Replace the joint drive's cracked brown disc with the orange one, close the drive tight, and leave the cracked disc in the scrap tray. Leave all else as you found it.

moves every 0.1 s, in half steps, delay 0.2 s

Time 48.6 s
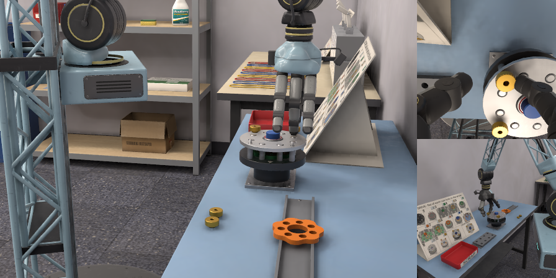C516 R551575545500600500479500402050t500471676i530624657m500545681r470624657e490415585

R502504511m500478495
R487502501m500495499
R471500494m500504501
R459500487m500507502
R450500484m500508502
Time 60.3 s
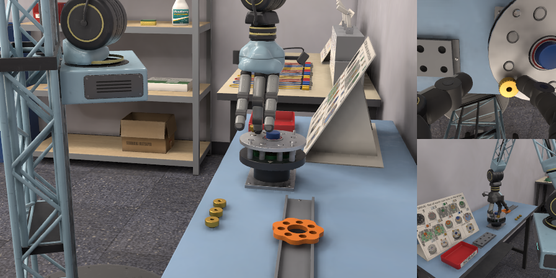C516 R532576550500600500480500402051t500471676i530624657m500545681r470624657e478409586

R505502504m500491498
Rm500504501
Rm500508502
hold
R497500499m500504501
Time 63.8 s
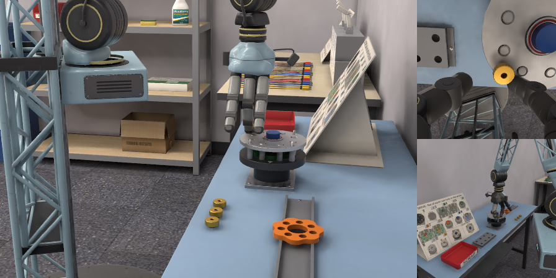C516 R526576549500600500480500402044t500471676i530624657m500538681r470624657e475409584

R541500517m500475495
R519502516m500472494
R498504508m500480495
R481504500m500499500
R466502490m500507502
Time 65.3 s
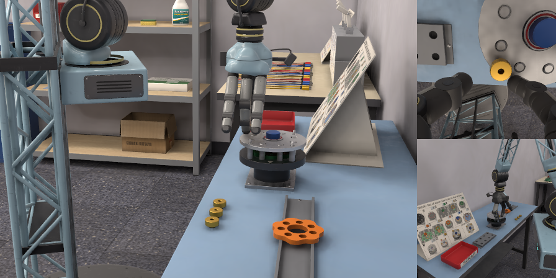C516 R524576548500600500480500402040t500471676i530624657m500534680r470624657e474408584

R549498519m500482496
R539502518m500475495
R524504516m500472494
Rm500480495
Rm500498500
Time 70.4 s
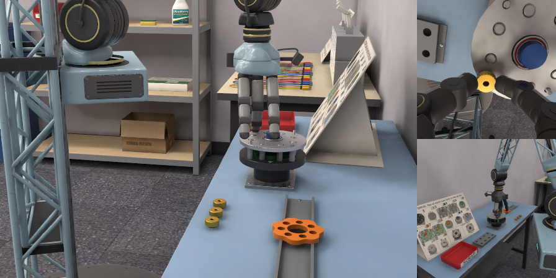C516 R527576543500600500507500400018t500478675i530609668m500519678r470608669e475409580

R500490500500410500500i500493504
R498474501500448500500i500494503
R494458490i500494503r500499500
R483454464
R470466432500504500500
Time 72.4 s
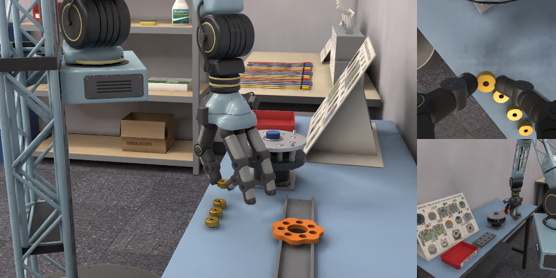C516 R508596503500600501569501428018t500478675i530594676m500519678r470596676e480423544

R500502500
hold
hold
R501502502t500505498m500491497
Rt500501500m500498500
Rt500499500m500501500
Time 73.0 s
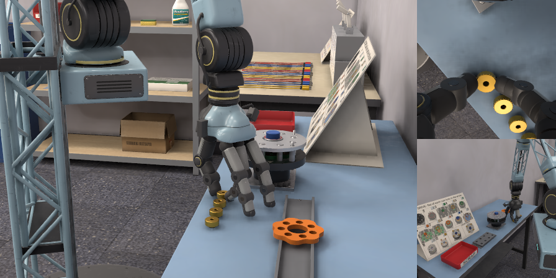C516 R508600503500600500569500428018t500478675i530594676m500519678r470596676e482425541

R500502500
Rt500499500m500500499
R500498500t500498500m500501500
R498482501t500495500m500504500
R498462501500498500500t500490500i500514493m500509500r500513493
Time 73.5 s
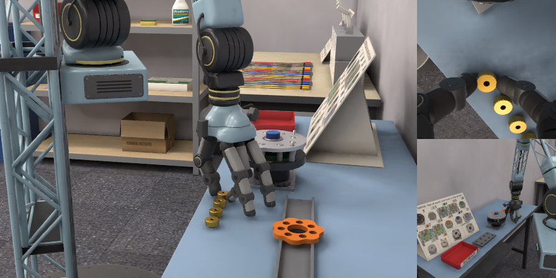C516 R508601503500600500569500428022t500477675i530594676m500522678r470596676e482425541

R500448500500494500500t500488500i500517491m500511500r500517490
R501446502500488500500t500488500i500517490m500512500r500516490
R504450502500484500500t500488500i500516489m500511500r500513490
R504450507500482500500t500488500i500514490m500511500r500512490
R507450507501480502500t500488500i500510492m500511500r500510492
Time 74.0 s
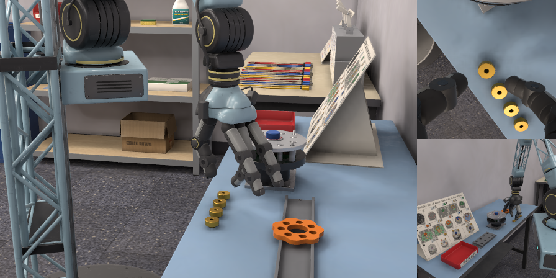C516 R508590503500600500573500432047t500464676i530612667m500534678r470613666e477420547

R510450508501480502500t500488500m500512500
R512452512501478502500t500488500i500502498m500512500
R515454517500476500500t500487500i500504496m500512500
R520458521500476500500t500487500i500504496m500512500
R526462524500476500500t500487500m500512500
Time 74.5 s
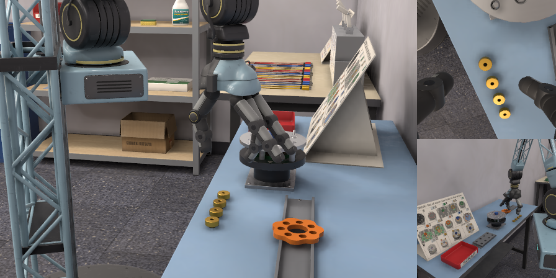C516 R510578505500600500584500446081t500447676i530622660m500551678r470625657e470413555

R528470527501476502500t500488500i500504496m500511500
R530476531500476500500t500488500m500511500
R532484534500478500500t500487500m500511500
R535488535500480500500t500487500m500512500
R538494535502482499500t500488500m500511500
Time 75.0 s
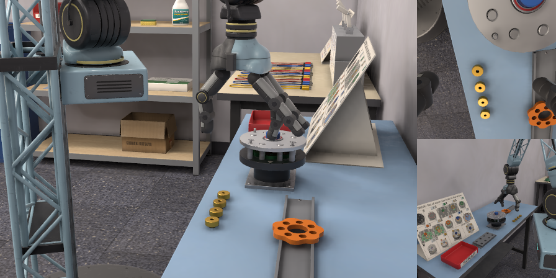C516 R517570512500600499594500465117t500429676i530622660m500569678r470625657e466410562

R539498537502482499500t500488500m500511500
R535500537500486500500t500488500m500511500
R535500537500490500500t500493500
R536502536t500496500
R536504536
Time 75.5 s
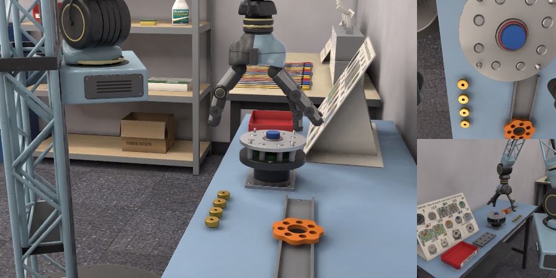C516 R526569521500600500598500479152t500410676i530622660m500588678r470625657e468410565

R535510535
R531518532
R521532522
R512542512500498500500
R503546505
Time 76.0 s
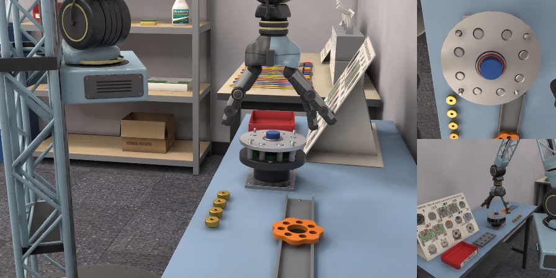C516 R534572529500600500598500480152t500408676i530622660m500590678r470625657e473411566

R501544502
R500528500
hold
hold
hold
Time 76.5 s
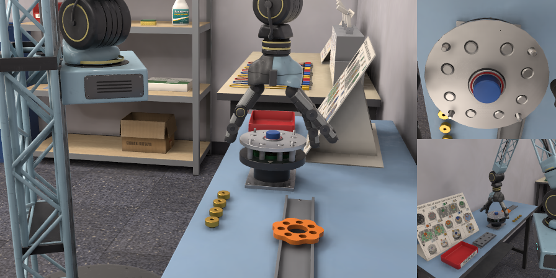C516 R536581530500600500598500481152t500408676i530622660m500590679r470624657e480415563

hold
Rt500503500i500503497m500498500
Rt500507500m500494500
Rt500510500m500491500
Rt500510499m500490499
Rt500505500m500501500
Rt500502501i500503498m500494502r500498502
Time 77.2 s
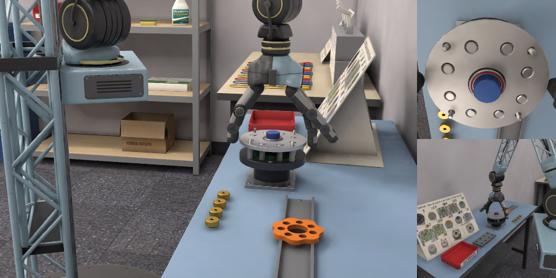C516 R535581530500600500598500481145t500415676i530621660m500583679r470624657e480415563

Rt500509504i500499501m500481505r500494505
Rt500516505i500495504m500469505r500493506
Rt500517504i500492506m500473504r500492506
Rt500518503i500492506m500472503r500492506
Ri500492506r500492506
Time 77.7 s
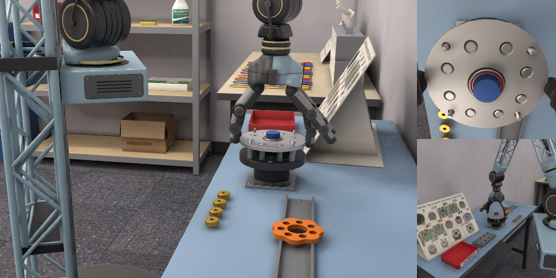C516 R536581530500600500598500481136t500419677i530620661m500578680r470620661e480415563

R500500500i500492505r500492505
R500492500i500492505r500492505
R500482500r500492505
R498464501i500494504r500492505
R500446500
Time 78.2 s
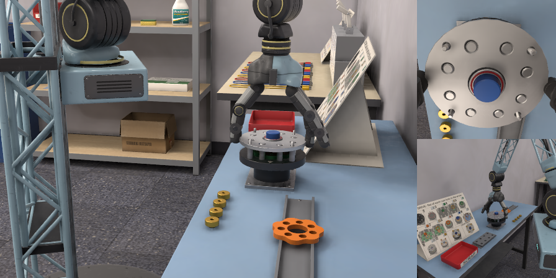C516 R535581530500600500598500481135t500420677i530607671m500578680r470607670e480415563

R498438515
R497444542i500499500
R494462579
R492482613
R490494633i500498501r500499500
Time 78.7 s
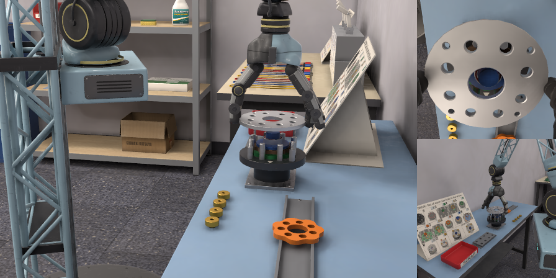C516 R535569534500600500598500481135t500419677i530601674m500578680r470600675e471410570

R490498642e474486546
R491500632e479490539
R490504614i500498501r500497501e489494532
R491514597
R494524583
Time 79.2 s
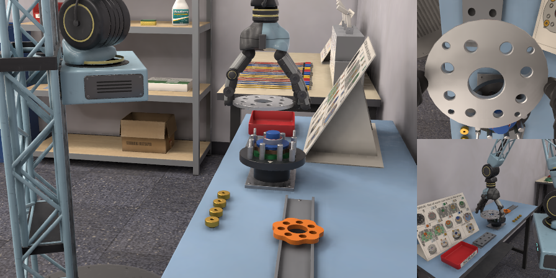C516 R533567565500600499598500480135t500419677i530599675m500578680r470599675e465405582

R494540571
R497552560
R495566550
R498576539
R498584527
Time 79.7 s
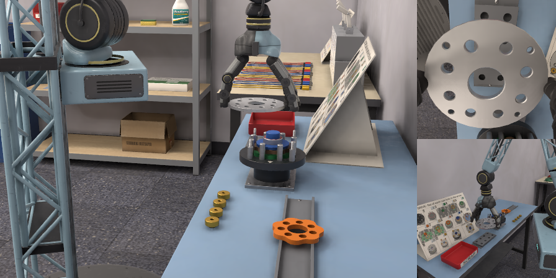C516 R531575585500600499598500480135t500419677i530598675m500578680r470596676e471407587

R498588515502500499500
R498576508
R499552503
R498526501
hold
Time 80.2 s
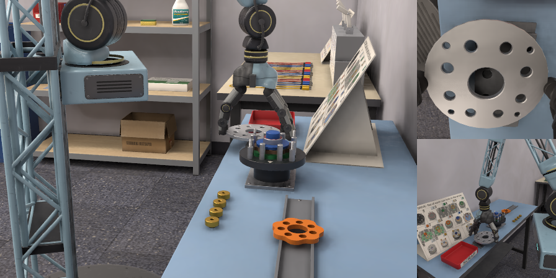C516 R531595591499600500598501481135t500419677i530598675m500578680r470596676e493417589

hold
hold
hold
R502502499t500513503i500499500m500479503r500499500
Rt500504501m500493501
R500502500t500499500i500501500m500501500r500501500
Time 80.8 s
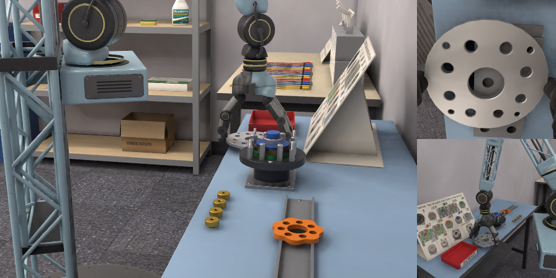C516 R531599591500600500598500481135t500419677i530598675m500578680r470596676e497419589

Ri500501500r500501500
hold
R500498500t500500501m500500501
R500484500t500497501m500502501
R500470500t500496501m500504501
R500456500t500497500m500502500
R500454500t500497499i500513492m500503499r500514492
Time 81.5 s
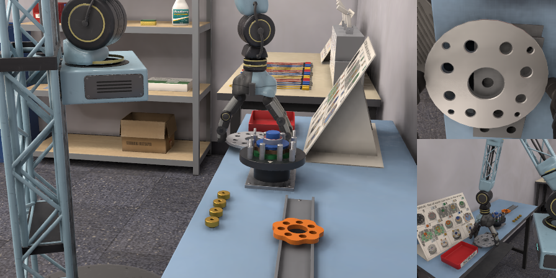C516 R531598591500600500598500481142t500416677i530598675m500581680r470596676e496419589

R500466500i500519488m500503499r500518489
Rt500497499i500519487m500504499r500519488
Ri500514490m500502499r500516489
Ri500509493m500501499
Ri500506495m500501499r500507494
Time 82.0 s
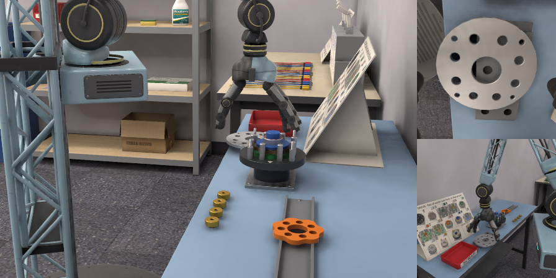C516 R531590591500600500598500481152t500412677i530615665m500587679r470612666e487413589

R501482497t500503500i500503497m500499500r500503497
R501450495t500506500m500495500
R501424486t500509500m500491500
R500420477t500510499m500490499
R503432463t500509499m500490499
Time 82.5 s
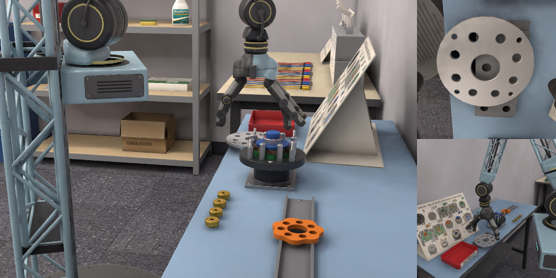C516 R531586591500600500598500481149t500413677i530622659m500585679r470621660e482411588

R504442453t500507499m500490499
R505454439t500506500m500490500
R505464427t500506500m500489500
R507476416t500507500m500489500
R508486409t500508500m500489500
